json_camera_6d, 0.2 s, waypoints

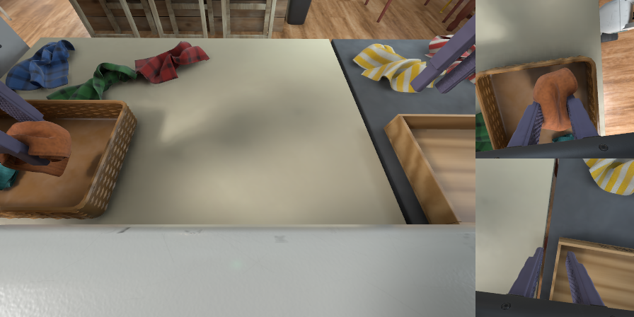R 355 -137 343, -7 50 86, 100 4 6, 39. L -305 -20 297, -1 50 87, 0 87 -50, 35. Base. Head 0 60. Camera 1145, 0 -50 -87
{"right": {"position": [0.355, -0.137, 0.343], "rotation": [0.008, -0.865, 0.502, 0.997, 0.043, 0.057], "gripper": 0.039}, "left": {"position": [-0.305, -0.020, 0.297], "rotation": [1.000, 0.005, 0.004, -0.002, 0.867, -0.498], "gripper": 0.035}, "base": [0.000, 0.000, 0.000], "head": [0.000, 1.046]}

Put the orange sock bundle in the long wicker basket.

{"right": {"position": [0.355, -0.137, 0.343], "rotation": [0.008, -0.865, 0.502, 0.997, 0.043, 0.057], "gripper": 0.039}, "left": {"position": [-0.307, -0.017, 0.305], "rotation": [1.000, 0.005, 0.004, -0.002, 0.867, -0.499], "gripper": 0.035}, "base": [0.000, 0.000, 0.000], "head": [-0.001, 1.045]}
